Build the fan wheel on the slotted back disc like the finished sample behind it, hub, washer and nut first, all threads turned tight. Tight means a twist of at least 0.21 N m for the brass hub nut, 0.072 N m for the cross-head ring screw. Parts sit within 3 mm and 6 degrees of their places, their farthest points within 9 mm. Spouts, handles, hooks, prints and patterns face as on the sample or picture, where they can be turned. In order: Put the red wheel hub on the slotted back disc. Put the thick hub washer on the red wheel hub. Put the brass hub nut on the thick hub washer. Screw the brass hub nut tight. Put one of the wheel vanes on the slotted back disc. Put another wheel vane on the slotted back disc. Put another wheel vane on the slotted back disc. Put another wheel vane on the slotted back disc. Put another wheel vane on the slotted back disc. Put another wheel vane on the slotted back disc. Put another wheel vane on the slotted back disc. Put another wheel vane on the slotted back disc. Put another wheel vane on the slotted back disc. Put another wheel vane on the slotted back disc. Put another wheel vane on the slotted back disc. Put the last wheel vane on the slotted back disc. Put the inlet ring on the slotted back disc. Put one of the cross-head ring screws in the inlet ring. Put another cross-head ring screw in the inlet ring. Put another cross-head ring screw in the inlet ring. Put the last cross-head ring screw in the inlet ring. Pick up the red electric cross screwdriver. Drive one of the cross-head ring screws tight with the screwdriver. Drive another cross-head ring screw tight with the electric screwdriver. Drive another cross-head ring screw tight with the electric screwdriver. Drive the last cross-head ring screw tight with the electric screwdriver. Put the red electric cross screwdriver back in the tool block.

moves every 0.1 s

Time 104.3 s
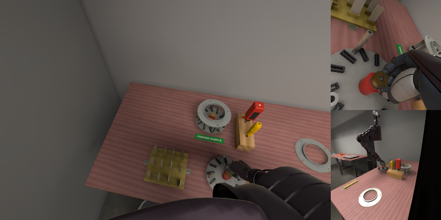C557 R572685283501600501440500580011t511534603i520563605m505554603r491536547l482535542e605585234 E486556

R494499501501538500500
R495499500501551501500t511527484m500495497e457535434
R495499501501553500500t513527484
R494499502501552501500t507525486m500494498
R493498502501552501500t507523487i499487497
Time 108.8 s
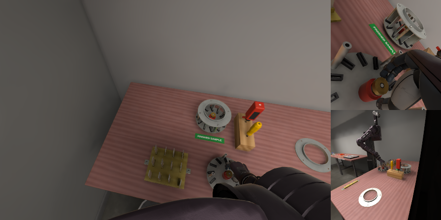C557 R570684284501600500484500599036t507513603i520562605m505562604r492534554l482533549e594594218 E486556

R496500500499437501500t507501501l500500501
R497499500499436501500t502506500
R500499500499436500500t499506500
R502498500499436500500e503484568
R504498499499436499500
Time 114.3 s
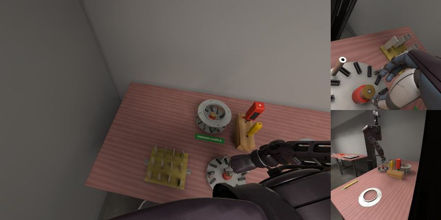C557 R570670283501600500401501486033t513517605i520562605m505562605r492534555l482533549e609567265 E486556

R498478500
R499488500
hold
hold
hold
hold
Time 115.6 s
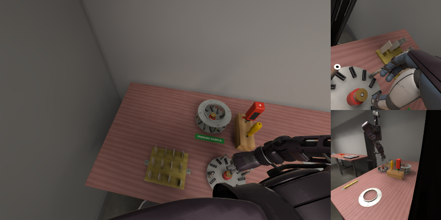C557 R570664283500600500401500486033t513517605i520562605m505562605r492533556l482533550e610561266 E486556

B496498487
B490495470
B484492454
B480489441
B478488434
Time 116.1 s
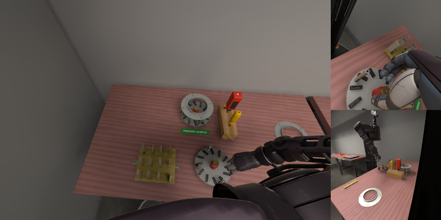C557 R570664283500600500401500486033t513517605i520562605m505562605r492533556l482533550e608561269 E486556

B477488432
B478489436
B482491446
B486493459
B492496476
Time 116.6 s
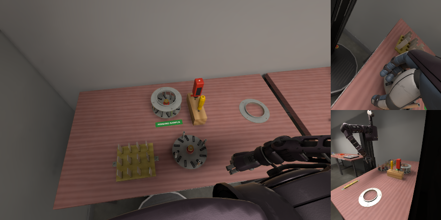C557 R569664283500600500401500486033t513517605i520562605m505562605r492533556l482533550e609561268 E486556

hold
hold
hold
hold
hold
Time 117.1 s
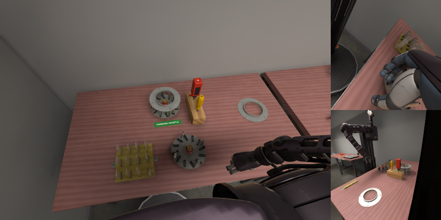C557 R570664283500600500401500486033t513517605i520562605m505562605r492533556l482533550e610561265 E486556

R499500499
R494501502501501501500
R482503510504504504500
R465507520508509508500
R447510530512514511500e494532499
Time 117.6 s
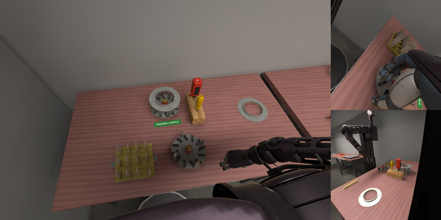C557 R561666288494600507400494494033t513517605i520562605m505562605r492533556l482533550e610565265 E486556

R431510539513519513500e489542503
R418508545513522513500e482550508
R408505546509522511500
R402501539504519508500e465558520
R396496528498514504500e455556528
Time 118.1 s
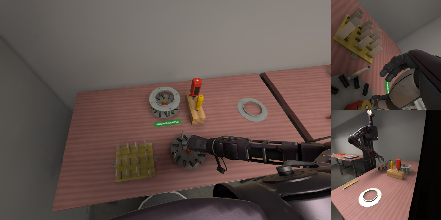C557 R521669309482595525406476524033t513517605i520562605m505562605r492533556l482533550e600588271 E486556

R395492509493506500500e447549533
R397486492490496496500e440539540
R408481475489486493500e439526541
R421476463489479490500e439516540
R438474458491475489500e444507536
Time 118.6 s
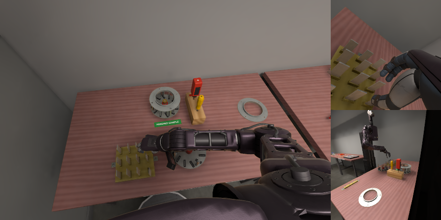C557 R477661300490599507401489512033t513517605i520562605m505562605r492533556l482533550e573606288 E486556

R456476459493475489500e452501530
R472481466495479491500e463497523
R485487477497485494500e476496515
R493493488499492497500e488498507
hold
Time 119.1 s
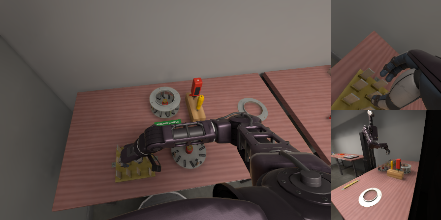C557 R468654288500600500401500486033t513517605i520562605m505562605r492533556l482533550e556606298 E486556

hold
R499501499t500502500m500499500
R499506499t500506500i500496500m500495500
R499514499
R499526499t500506500i500496500m500495500
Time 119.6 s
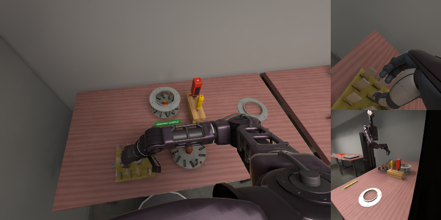C557 R467657288500600500401500486024t513522605i520559605m505557605r492533556l482533550e556606297 E486556

R499537499i500496500m500496500
R499544498i500496500
R499544499500500500500t500508498i499497500m500496499r500500499
R499535499t499500500m500499500
R498523499i500499500
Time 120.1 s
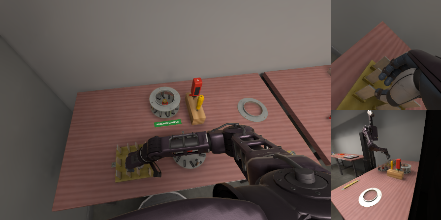C557 R467676287500600500401500486014t513527604i520554605m505553605r492533555l482533550e553612292 E486556

R499512499
Rt500499500m500501500
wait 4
R498500499
hold
hold
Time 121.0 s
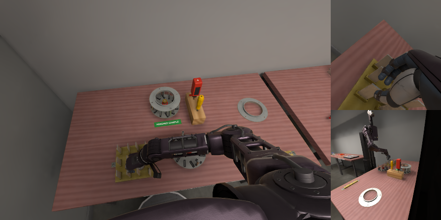C557 R467678287500600500401500486016t512525604i520554605m505554605r492533555l482533550e552613292 E486556

hold
R498504500
R498509500t500503500i500497500m500497500
R498512500t501505499i499499500m500498500
R498512500t500503500i500497500m500497500
R499508500t500504499i500498500
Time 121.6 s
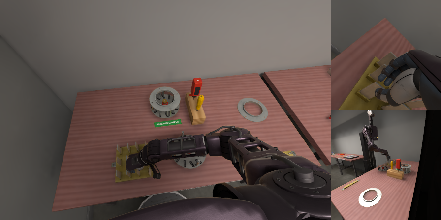C557 R467682288500600500401500486011t513528604i520552605m505552605r492533555l482533550e551614291 E486556

Rt500498500i501500500m500501500
Rt500504499i499498499m500498499
Rt500502501i500496500m500496500
hold
Rt500502501m500496501
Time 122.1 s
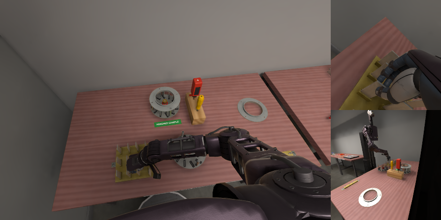C557 R467683288500600500401500486004t513531604i520548605m505548605r492533555l482533550e551614291 E486556

Rt500505500i500496500m500496500
R499499500t500505500i500495500m500495500
R499492500t500501500i500495500m500499500
R499482500t500505498i499499499m500498499
R499465500t501512495i498498498m500496497r500501498l500500499
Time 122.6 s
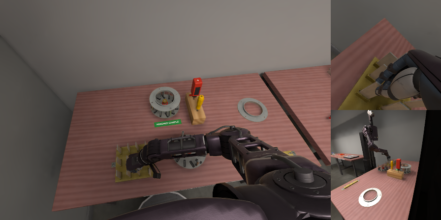C557 R467680288500600500401500486000t513532605i521544606m505545606r492533555l482533550e552613291 E486556

R499450499t502517493i498496497m499493496r500500497l500500498
R499440500i499494497
R502441501t501514495i499492497r500500498l501500498
R508448505499504500500t501513495r500500498l501500498
R516460509498509499500r500500498
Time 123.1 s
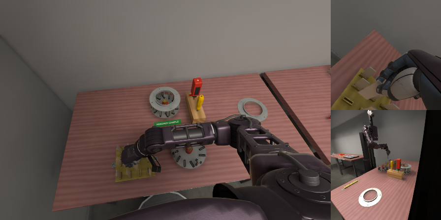C557 R468654288500600500401500488000t513534604i520545605m505545605r492534552l483533547e557606297 E486556

R522475513497515499500
R524487514497518500500i498494498r500500498l500500498
R525496514497520500500
R525499514497521500500
R525500515497522500500i498493497r500501498l500501498
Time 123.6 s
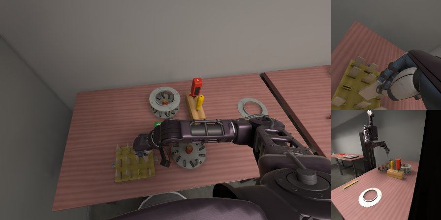C557 R479647295499600495401500517000t513534604i520546605m505545605r492533549l482533545e569603294 E486556

R524500515497521500500
R524501515497521500500e523493488
R525501515497521499500
R525500515497521499500r499501499l500501499
R525500515497521500500
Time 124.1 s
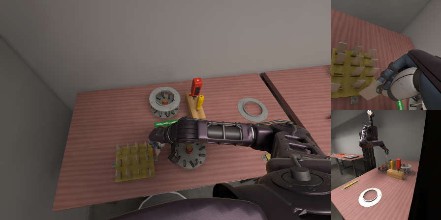C557 R492647302497599490414502550000t513534604i519546605m505545605r492534547l482535543e580600287 E486556

R525500515497521500500
R525500515497521500500
R525500515497521499500
R524502515497521499500
R523506514497521500500
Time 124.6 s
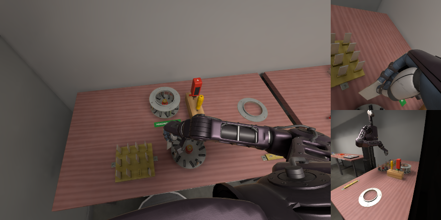C557 R504648310493599487436506577000t513534604i519546605m505545605r491535547l482535542e588597282 E486556

R521511513497519500500
R518521510498513500500
R514531508
R508539505500502500500
R502541502
